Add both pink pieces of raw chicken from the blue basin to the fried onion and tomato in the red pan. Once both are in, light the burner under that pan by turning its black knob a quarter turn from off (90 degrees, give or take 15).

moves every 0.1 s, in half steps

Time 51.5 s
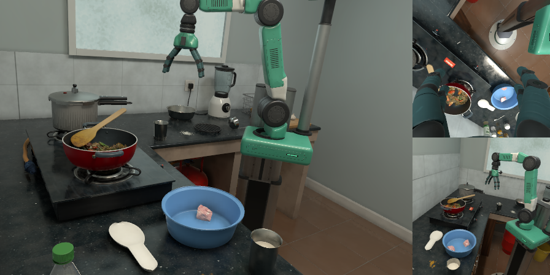C518 R482536572500600500598500479126t518426647i518574647m482574647r482426647e558472577

Rt500501500i500499500m500499500r500501500
R505508486t500512500i500488500m500488500r500512500
R513522463
R521534437500498500500t500510499i500490499m500490499r500510499
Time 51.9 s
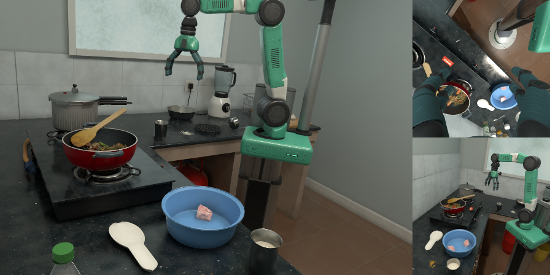C518 R484539568500600500598500480109t518437647i518562647m482562647r482438647e559472576

R525544420t500506499i500490499m500490499r500510499
R527550412500498500500t500506500i500489500m500489500r500511500
R529552408t500506500i500488500m500488500r500512500
R530552409500498500500t500506500i500488500m500488500r500512500
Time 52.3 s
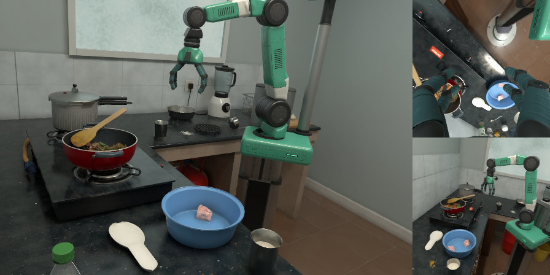C518 R490549549500600501598500481089t518445646i518550647m482550647r482450647e560472572

R530552409t500507500i500489500m500489500r500511500
R529552408498498499500t500508500i500495500m500495500r500505500
R529552408497496501500t500509500i500497500m500497500r500503500
R529554408t500501500
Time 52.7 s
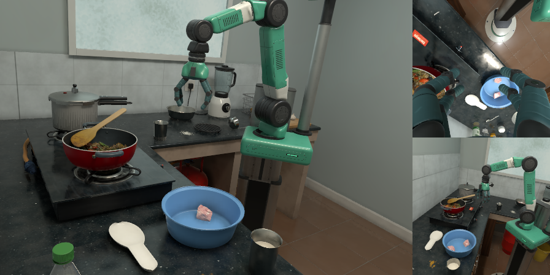C518 R495560531500600501599500483071t518455646i518542647m482542647r482458647e558473567

R530552409t500504500i500487499m500487499r500513499
R530554409498498499500t500504500i500499500m500499500r500501500
R528556410t500505500
R527562414498498499500
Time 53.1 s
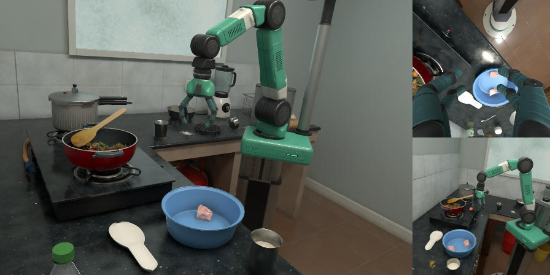C518 R501572512500600500599500484065t518459647i518539647m482539647r482461647e554476557

R526566416
R525570420500498500500
R525572425
R524578429497496501500
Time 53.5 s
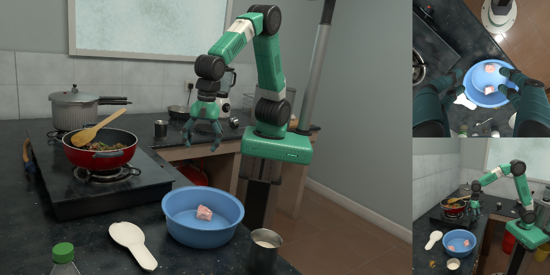C518 R507586496500600501599500485066t518459647i518541647m482541647r482459647e549481544

R521582434
R518586438
R519588440500498500500
R518580449
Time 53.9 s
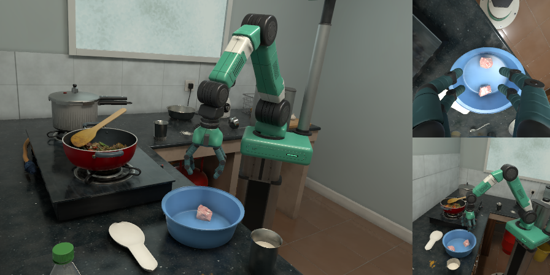C518 R511604483500600501599500487066t518459647i518541647m482541647r482459647e544490530

R514564461
R508542474
R503526485
R503514492
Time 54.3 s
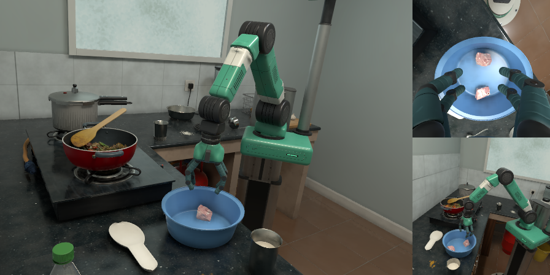C518 R512612478500600500599500487066t518459647i518541647m482541647r482459647e542496523

R501508496
hold
hold
R500500500
R500500500500498500500
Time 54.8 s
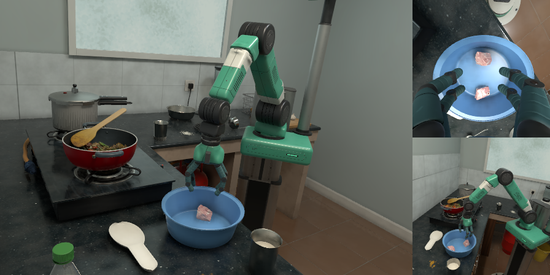C518 R512613478500600500599500487066t518459647i518541647m482541647r482459647e542497522

hold
hold
R504522501
R509546501
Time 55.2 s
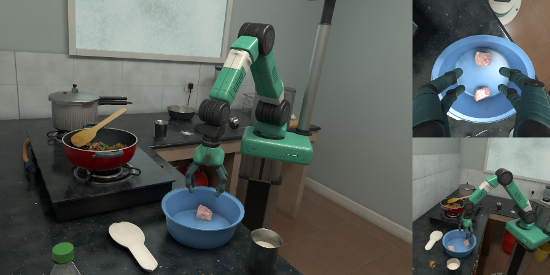C518 R513616478500600500599500488066t518459647i518541647m482541647r482459647e542498521

R511570502
R508580503
R505580503
R502566501
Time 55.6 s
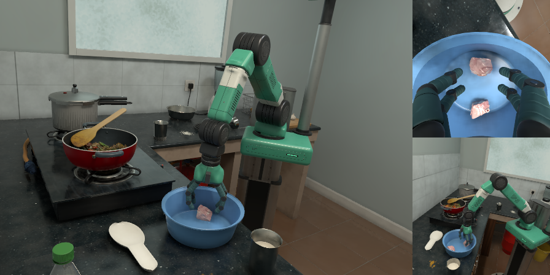C518 R514631478500600500599500488066t518459647i518541647m482541647r482459647e538506515

R502552501
R500536500
R500520500
hold
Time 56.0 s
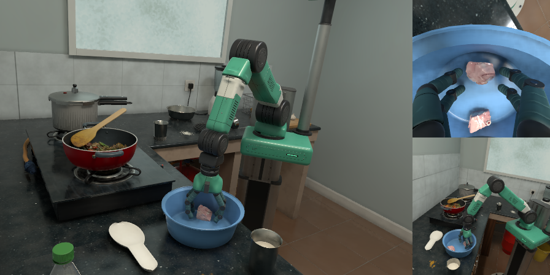C518 R514638478500600500599500488066t518459647i518541647m482541647r482459647e536511511

hold
hold
Rt500511500i500493500m500493500r500507500
Rt500508502i500496502r500506501
Rt500508502i500496502m500494501r500506501
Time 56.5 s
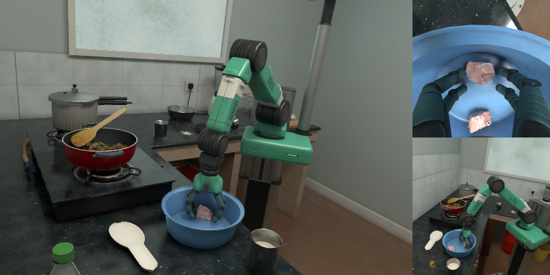C518 R514638478500600500599500488054t518467648i518537648m482535647r482464647e536511511

Rt500509501i500495501m500494501r500506501
Rt500511500i500493500m500494501r500507500
Rt500512499i500493500m500493500r500507500
Rt500512499i500493500m500493500r500507500
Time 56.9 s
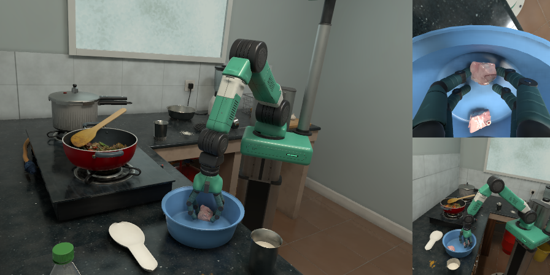C518 R514638478500600500599500488039t518478648i518533648m482528648r482472647e536511511

Rt500511498i500493499m500493499r500507499
Ri500492499m500493499r500507499
Rm500494499r500506499
hold
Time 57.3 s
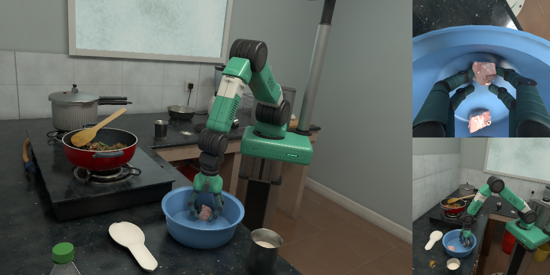C518 R514638478500600500599500488034t518482648i518532649m482520647r482480647e536511511

hold
hold
R500476500
R500450500
R497424501
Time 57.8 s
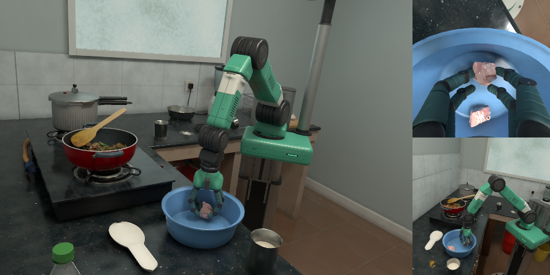C518 R514633478500600500599500488033t518483648i518532649m482520646r482480646e537508513

R494412501
R487404501
R483406500
R481420499
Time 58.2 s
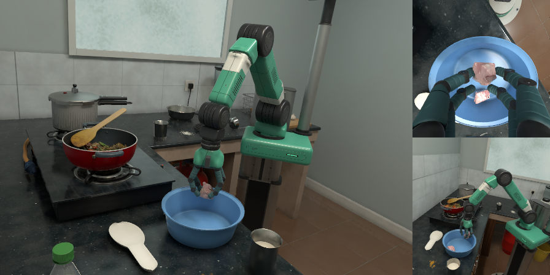C518 R512614478500600500599500488033t518483648i518532649m482520646r482480646e541497522

R483438500
R488466499i500492499
R494488501
hold
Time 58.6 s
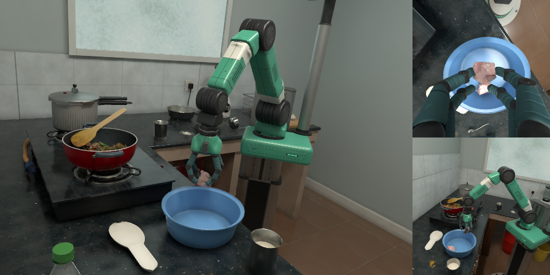C518 R509606478500600500599500488033t518483648i518532649m482520646r482480646e543494525

hold
Ri500492499
R491488503498508499500
R470468509497520501500
R448444515493534503500
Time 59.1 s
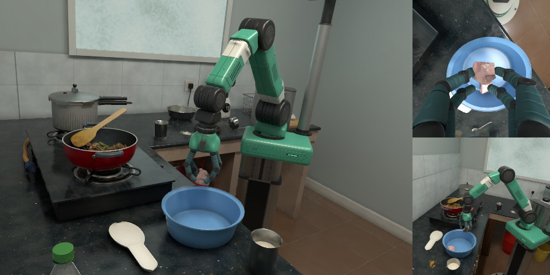C518 R507603479500600499598500482032t518483648i518531649m482520646r482480646e542493527

R432428521491544503500i500492499
R423422525491550503500
R416428527492552502500
R409436527491554503500
